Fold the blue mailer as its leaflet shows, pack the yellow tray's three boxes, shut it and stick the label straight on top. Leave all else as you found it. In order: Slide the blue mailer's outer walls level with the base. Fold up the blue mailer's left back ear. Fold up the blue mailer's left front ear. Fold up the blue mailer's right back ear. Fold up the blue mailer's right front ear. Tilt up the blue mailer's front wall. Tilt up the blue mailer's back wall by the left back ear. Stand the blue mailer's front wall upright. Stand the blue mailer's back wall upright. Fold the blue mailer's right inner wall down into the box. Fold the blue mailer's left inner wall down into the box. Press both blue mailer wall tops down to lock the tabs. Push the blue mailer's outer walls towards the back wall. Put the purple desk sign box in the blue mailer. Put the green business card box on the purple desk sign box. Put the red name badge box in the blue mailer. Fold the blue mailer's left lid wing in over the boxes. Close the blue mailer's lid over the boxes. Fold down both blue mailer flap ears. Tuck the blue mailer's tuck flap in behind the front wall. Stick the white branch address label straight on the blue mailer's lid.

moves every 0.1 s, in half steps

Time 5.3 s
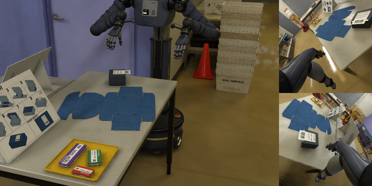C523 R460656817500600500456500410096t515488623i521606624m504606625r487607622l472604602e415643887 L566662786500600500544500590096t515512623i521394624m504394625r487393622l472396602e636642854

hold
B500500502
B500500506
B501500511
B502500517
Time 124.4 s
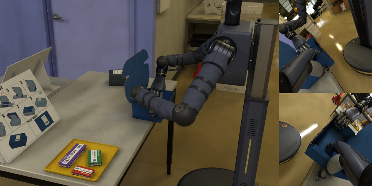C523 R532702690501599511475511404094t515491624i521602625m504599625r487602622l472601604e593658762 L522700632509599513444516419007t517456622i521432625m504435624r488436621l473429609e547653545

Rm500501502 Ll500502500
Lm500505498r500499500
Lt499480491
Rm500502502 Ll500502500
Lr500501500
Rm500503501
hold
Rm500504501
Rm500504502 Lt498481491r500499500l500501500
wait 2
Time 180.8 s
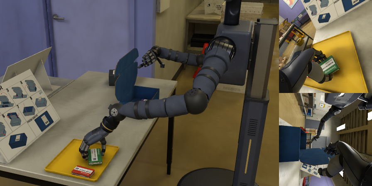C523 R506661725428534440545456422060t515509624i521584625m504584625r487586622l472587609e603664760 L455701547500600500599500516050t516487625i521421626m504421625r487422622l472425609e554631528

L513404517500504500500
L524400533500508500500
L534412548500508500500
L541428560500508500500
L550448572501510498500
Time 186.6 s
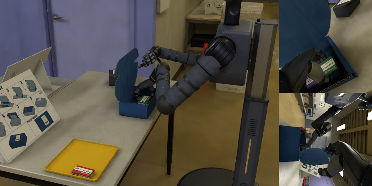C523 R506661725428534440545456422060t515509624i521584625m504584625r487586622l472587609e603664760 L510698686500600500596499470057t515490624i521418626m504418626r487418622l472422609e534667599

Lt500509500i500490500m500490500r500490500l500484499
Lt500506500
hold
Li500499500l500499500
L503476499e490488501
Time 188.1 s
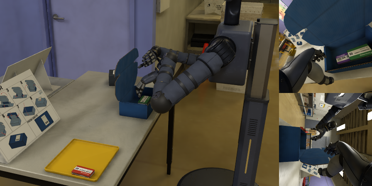C523 R506661725428534439545456422060t515509624i521584625m504584625r487586622l472587609e603664760 L513675646500600500600500501073t515498625i521409626m504409626r487409622l472407608e526653573

L476490395498472499500e517454405
L463494399498472499500e528462410
L460496399500472500500e537460410
L463498399500474500500
L469498396500476500500
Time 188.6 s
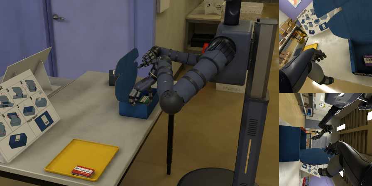C523 R506661725428534439545456422060t515509624i521584625m504584625r487586622l472587609e603664760 L504673618500600500597500526073t515498625i521409626m504409626r487409622l472407608e534641548

L468500397500476500500
L456500402498474499500
L447500406498474499500
L443500408500474500500
L443500408499474502500
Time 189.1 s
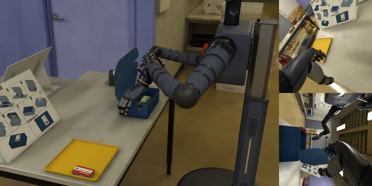C523 R506661725428534439545456422060t515509624i521584625m504584625r487586622l472587609e603664760 L491673592501600500587499548073t515498625i521409626m504409626r487409622l472407608e546627531

L443500408499474502500
L445500409500476500500
L443500408500476500500
L443500408499474502500
L443500408499474502500e503484495
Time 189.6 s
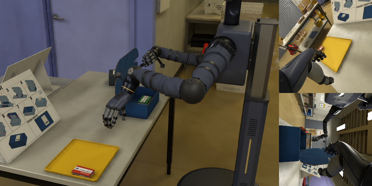C523 R506661725428534440545456422060t515509624i521584625m504584625r487586622l472587609e603664760 L475674567501600500574499568073t515498625i521409626m504409626r487409622l472407608e551620527

L446500407499474502500
L443498408499476502500
L444504411500476500500
L444510411499474502500
L446520410497474501500
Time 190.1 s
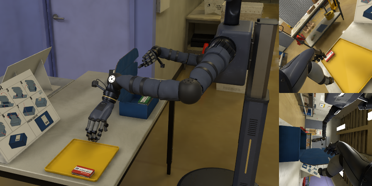C523 R506661725428534440545456422060t515509624i521584625m504584625r487586622l472587609e603664760 L460675542500600500555499583073t515498625i521409626m504409626r487409622l472407608e548621529

L447530413497474501500
L446536414499476502500
L445538416499476502500
L459530436499480502500
L480516472
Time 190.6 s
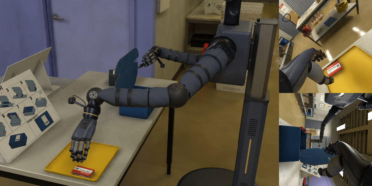C523 R506661724428534440545456422060t515509624i521584625m504584625r487586622l472587609e603664760 L447684522501600501537499593073t515498625i521409626m504409626r487409622l472407608e538629538

L496504495497498501500
hold
hold
L500500500
L500504500t500496500i500503500m500504500r500503500l500504501
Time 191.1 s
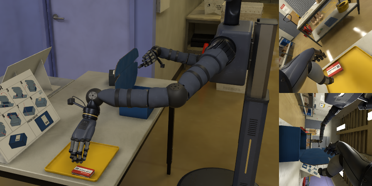C523 R506661725428534440545456422060t515509624i521584625m504584625r487586622l472587609e603664760 L447684522500600500537500593073t515498625i521409626m504409626r487409622l472407608e537630539

L498530499i500504500m500505500r500504500
L496560500500498500500t500496500i500504500
L496576500i500501500m500501500r500503500l500501500
L496574500t501491500i500504500m500502500
L500552500t500498500i500501500m500501500
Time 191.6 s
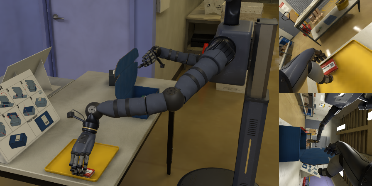C523 R506661725428534440545456422060t515509624i521584625m504584625r487586622l472587609e603664760 L446700521501600500536499593061t515490625i521414626m504414626r487414622l472412609e535636544

L503530499t501491500i500505500m500504500
Lt500503500i500499500m501500500
hold
Li500499500
L499506502
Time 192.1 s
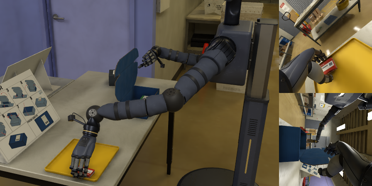C523 R506661725428534440545456422060t515509624i521584625m504584625r487586622l472587609e603664760 L446702521500600499536500593063t515491625i521413625m504414625r487414622l472412609e535637545

hold
Li500502500m499500500
hold
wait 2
Lt500492500i500501500m500509500r500508500l500509500
Lt500489500i499500500m500512500r500512500l500513500
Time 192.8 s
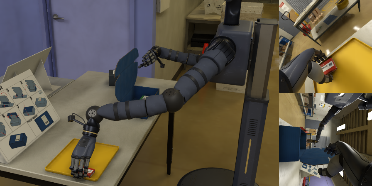C523 R506661725428534440545456422060t515509624i521584625m504584625r487586622l472587609e603664760 L446702521500600500536500593058t515489625i521414625m504417626r487418622l472417609e535637545

Lt500489500i499500500m500508500r500512500l500512500
Lt500499500i500501500m500500499r500502500l500501500
Lt500499499i500504500m501499499
Lt500491498i500508500m501502499
Lt501480496i500513499m500507499r500502500l500501500
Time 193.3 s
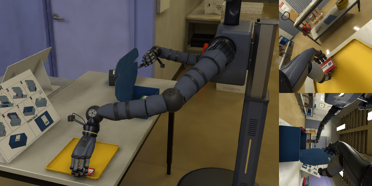C523 R506661725428534440545456422060t515509624i521584625m504584625r487586622l472587609e603664760 L446702521500600500536500593045t515481624i520419625m504422625r487422622l472421609e535637545

Lt501481496i500512499m500507499
Lt501481496i500511498m500510498r500505500l500504500
Li500511499m500511498r501504499l500504500
hold
Lt501481496r500503499
hold
Lm500509498r500502500
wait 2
L502478504e507484488
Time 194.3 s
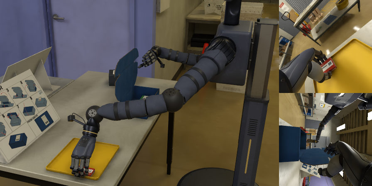C523 R506661725428534440545456422060t515509624i521584625m504584625r487586622l472587609e603664760 L446702521500600500537500593042t515480624i521422625m504423625r487426622l472426609e535637545

L507436509500502500500
L513404522500508500500
L527402541500520500500t501480495i500510498m501510498r500503499l500502500
L536414556500528500500
L543428565501530498500
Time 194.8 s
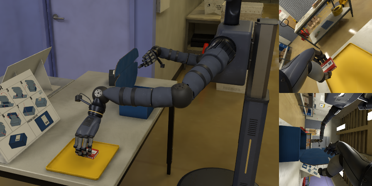C523 R506661725428534439545456422060t515509624i521584625m504584625r487586622l472587609e603664760 L451681530500600499548501588039t516479624i521423625m504425625r487427621l472428609e542627534

L548448575501530498500
L554470586501530498500
L557486592503528499500
L557494592503528499500
L557498592501528498500
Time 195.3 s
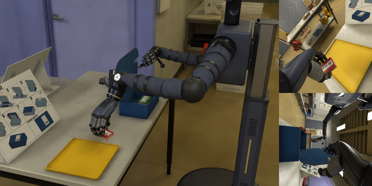C523 R506661725428534439545456422060t515509624i521584625m504584625r487586622l472587609e603664760 L464673550500600500568501574039t516479624i521424625m504425625r487428621l472428609e551618526

L558500595501528498500t500479495r500500501
L558500595501528498500
L557502592501528498500
L557500592501528498500r500502500e492504505
L556500594503528499500
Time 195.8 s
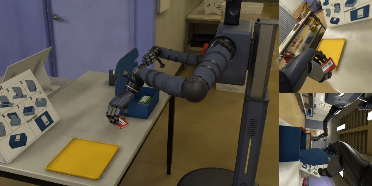C523 R506661725428534439545456422060t515509624i521584625m504584625r487586622l472587609e603664760 L481673577500600499586500551039t516479624i521423625m504425625r487427622l472428609e552618526

L556498594502528501500
L557500592500528500500
L557500592501526498500
L557500592501526498500
L549500594500528500500
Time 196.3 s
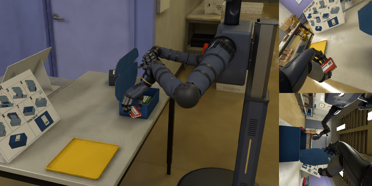C523 R506661725428534440545456422060t515509624i521584625m504584625r487586622l472587609e603664760 L497673602500600500596500528039t516479624i521424625m504425625r487428622l472428609e546628532

L537500599500528500500
L529500603501528498500e447558573
L528502605499528497500e446552579
L534502604500528500500e452548581
L541506599500528500500e461544581
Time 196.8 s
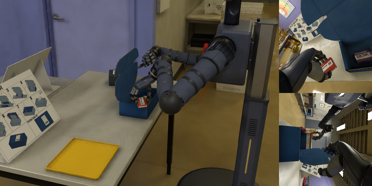C523 R506661725428534440545456422060t515509624i521584625m504584625r487586622l472587609e603664760 L505673627500600499600500505039t516479624i521424625m504425625r487428622l472428609e533643551

L533510597501530498500e466538580
L512512600501530498500t499479495i500509499r500502499e467528578
L494514604502530501500
L483514604502528501500
L485510580501522498500
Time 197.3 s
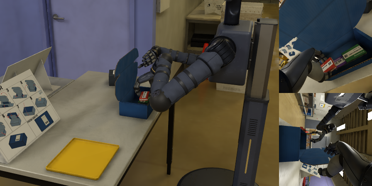C523 R506661725428534440545456422060t515509624i521584625m504584625r487586622l472587609e603664760 L509677654500600500597500477039t515479624i521423625m504425625r487428622l472428609e525650573

L492504537
L498500508502502501500
hold
L501500498
L495514501r500501500
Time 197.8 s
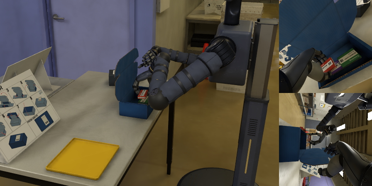C523 R506661724428534440545456422060t515509624i521584625m504584625r487586622l472587609e603664760 L508677662500600500595500470039t515479624i521423625m504425626r487428621l472428609e523651577

L486534503
L481550505
L480556507
L483556506e509512496
L491558504e510512494
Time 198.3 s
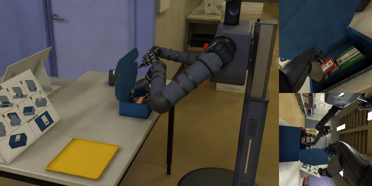C523 R506661725428534440545456422060t515509624i521584625m504584625r487586622l472587609e603664760 L504688664501600500595499470039t515479624i521423625m504425626r487427622l472428609e526654576

L496548500
L500532500
L500516500
hold
hold
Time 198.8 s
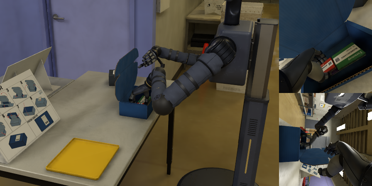C523 R506661725428534440545456422060t515509624i521584625m504584625r487586622l472587609e603664760 L503697664500600500595500470039t515479624i521424625m504425625r487427621l472428609e528656575

hold
R478500487e483494497 L501508498t501474492i499512498m501511496
R461500472 L501512498t501472492i499513498m501512496
R466500456 L501516498
R484500449 L501518498t501471491
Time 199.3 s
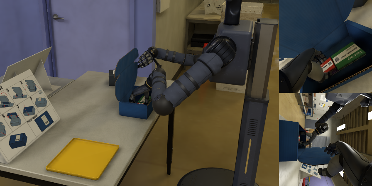C523 R500661718428534439545456422060t515509624i521584625m504584625r487586622l472587609e598664758 L503698664499600500595501470038t515479624i520425625m505426624r487427622l472428609e528656575

R519500453 Lt501472491i500511498m500510498
R548502459 Lt501473492i500510498
R554502456
R544502445e544516500
R525502434t501503500
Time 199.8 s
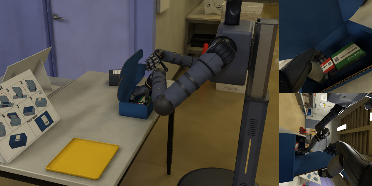C523 R511662704428534440544456422065t514504624i521584625m504584625r487586622l472587609e608669757 L503698664499600500596501470038t515479624i520425625m504426624r487427622l472428609e528657575

R508502428t502506500
R487500427
R468500432t502507501
R452500448t502507501
R443500464t501507501
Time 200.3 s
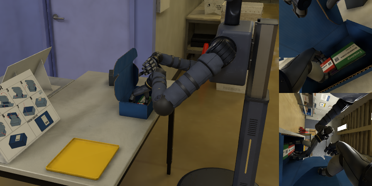C523 R504661688428534440545456422060t516510625i521584625m504584625r487586622l472587609e602672750 L503698664499600500596501470039t515479624i520425625m504426624r487427622l472428609e528657575

R436500483
R436500494
R457498502t499500500
R489500503e492492505
R530502501t498497499
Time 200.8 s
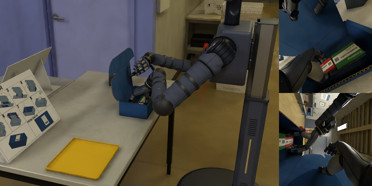C523 R495661687428534439545456422056t516514625i521584625m504584625r487586622l472587609e591670746 L502698664499600501595501470039t515479624i520425625m504426624r487427622l472428609e528657575

R560502501t498496499
R572504503t498495499
R572502508
R572502512t499497500 L501506498
R566502514 L501498498
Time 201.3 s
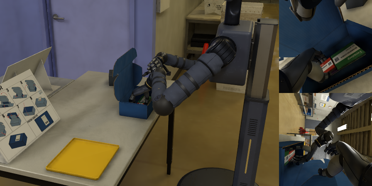C523 R513662688428534440544456422061t514509624i521584625m504584625r487586622l472587609e608673752 L503698664499600500595501470039t515479624i520425625m504426624r487427622l472428609e528657575

R541502510t501500500 L501498498
hold
R501500498
hold
hold
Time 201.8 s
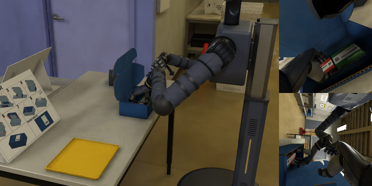C523 R518662689428534440545456422061t515509624i521584625m504584625r487586622l472587609e614673753 L503698664500600500596500470039t515479624i520424625m504426625r487426622l472428609e528657575

hold
Lt501475493i500509499m500509498
Lt500488498i500505500m500505499r500501500
Lt500501500i500500499m500500501r500499500
Lt500502500i500499500m500499500r500498500l500498500
Lt500502500i500497500m500497500r500497500l500496500
Lt500503499i500496500m500496499r500496500l500495500
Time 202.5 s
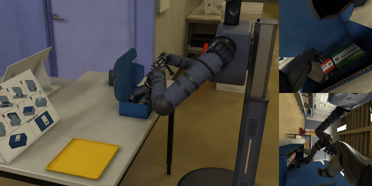C523 R518662689428534439545456422061t515509624i521584625m504584625r487586622l472587609e614673753 L503698664500600500596500470044t515482624i520422625m504423625r487424622l472426609e528657575

Lt500510500i500492500m500491500r500491500l500487500
Lr500491500l501490500
Li501496500
Lt500502500l500497500
Ll500498500
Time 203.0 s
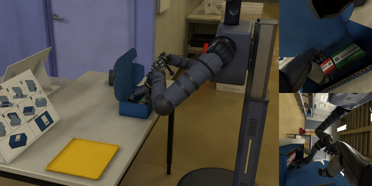C523 R518662689428534439545456422061t515509624i521584625m504584625r487586622l472587609e614673753 L503698664500600500596500470061t515491624i521415625m504415625r487415622l472413609e528657575

L500476500
L503440499
L508416495e476472505
Re500494507 L515412490e475468504
L506432478509500496500
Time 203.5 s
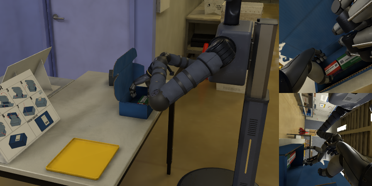C523 R518662689428534440545456422061t515509624i521584625m504584625r487586622l472587609e614673753 L505680662500600501595500470061t515491624i521415625m504415625r487414622l473413609e524652576

L490462462523500493500
L478486447532500489500
L473492440536500486500
L470492440536500486500
L471492443535500488500
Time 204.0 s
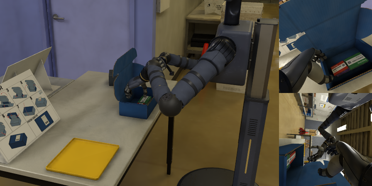C523 R518662689428534439545456422061t515509624i521584625m504584625r487586622l472587609e614672754 L499676649511595530595498470061t515491624i521415625m504415625r487414622l473413609e534645552

L471494443535500488500
L470494440535500488500
R499506490504508493500 L470494440535500488500
R497514477509518485500 L471494443535500488500
R500518469512524479500 L471494448538500487500
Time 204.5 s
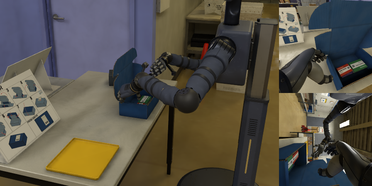C523 R518664686426542447534457417061t515509624i521584625m504584625r487586622l472587609e615672755 L491674635522578558595497469061t515491624i521415625m504415625r487414622l473413609e547632532

R501518468513526478500 L468494453538498487500
R499516467513528478500 L463494460535498488500
R496518467514528480500 L461494468535498488500e513524501
R497518466512526479500 L458494480535500488500e508550514
R497516466512526479500 L457494491535500488500e501564526
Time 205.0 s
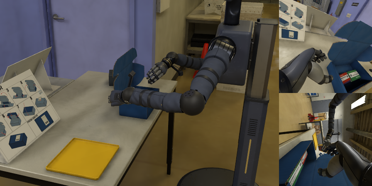C523 R517670678427562473504464407061t515509624i521584625m504584625r487586622l472587609e612670757 L481671627528552580595497469061t515491624i521415625m504415625r487414622l473413609e552633530

R497518466513526478500 L452492499537500489500e492570537
R496518467513526478500 L449494507538500487500
R493518468513528478500 L447492515536500486500
R493520468512528479500 L447492519535500488500
R489530475511524481500 L446492521534500490500
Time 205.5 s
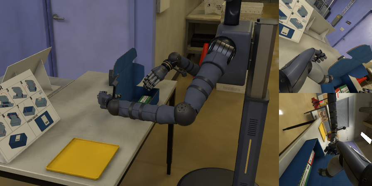C523 R516676670437578498475477406061t515509624i521584625m504584625r487586622l472587609e604678741 L467668630533519593594497467061t515491624i521415625m504415625r487414622l473413609e547652544

R480544483509518485500 L447492522535500488500
R467564497507512492500 L451494531528506489500
R458584508 L458498543516516493500
R465576512 L476498556508520498500
R480550509 L500498563503518499500
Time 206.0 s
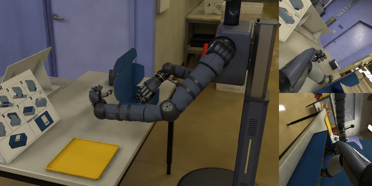C523 R507693671442581505467482407060t512509624i521584625m504584625r487586622l472587609e603680735 L457666641544499590590497456061t515491624i521415625m504415625r487414622l473413609e535658565

R493522503 L512500547500512500500
R499518502t504499501 L508500518
Rt507498501
Rt508498502
Rt510498502
Rt511498502
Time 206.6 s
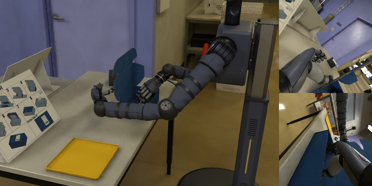C523 R508694670441581507466483407060t509510624i521584625m504584625r487586622l472587609e603681735 L459666645547500588588497453061t515491624i521415625m504415625r487414622l473413609e533658569

Rt512498501
Rt513498501 L495504501
hold
Rt514497500
Rt514497500
Rt515497500
Rt515497500
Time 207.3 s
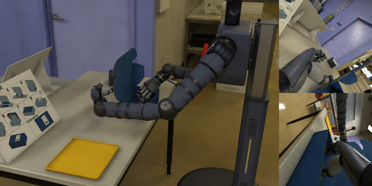C523 R507693670441580507467483407060t512509624i521584625m504584625r487586622l472587609e603680735 L459666645547500588588497453061t515491624i521415625m504415625r487414622l473413609e533658569

Rt516497500 L496502500
L501500498500502500500
Rt517497500 L524498498502508504500e507498484
L549498499502514508500
Rt517497501 L561500504502520508500
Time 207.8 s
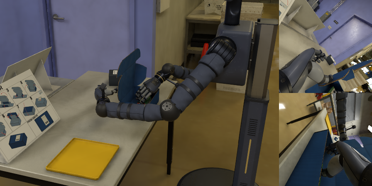C523 R507693671441580507467483407061t513509624i521584625m504584625r487586622l472587609e602680735 L466666645553501585585501447060t515490624i521415625m504415625r487414622l473413609e534658566

R501518503t517497501 L559500510502524508500
L556502524501526505500
Rt518498500 L553502536500526504500t500504500
L549502547500526504500
R501520503495500497500 L541500548500524507500t500506500
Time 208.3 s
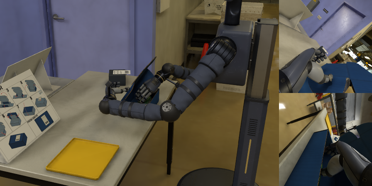C523 R507693671441580507467484407061t514509625i521584625m504584625r487586622l472587609e602680735 L480666651570503571571505430058t516488624i521415625m504415625r487414622l473413609e535660567

L538492527503514518500
L536484503509504528500t499506500
L538478490510500534500e526504469
L538480490512500535500t500505501e527504467
L538486490512500535500t500504501
